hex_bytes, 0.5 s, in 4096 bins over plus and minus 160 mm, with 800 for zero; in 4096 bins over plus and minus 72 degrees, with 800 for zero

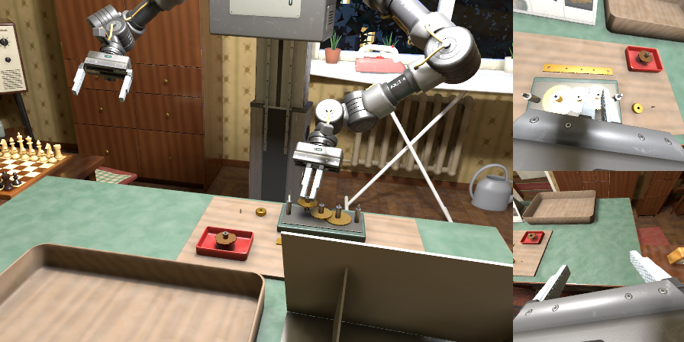R -408 282 1080, -7 60 -80, -99 -13 0, 110. L 134 450 854, -27 69 -67, -93 0 37, 11. Base. Camera 539, 1 42 91, 100 -3 0

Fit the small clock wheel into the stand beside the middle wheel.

80080080080080080000078F805870800800800F1D800800800
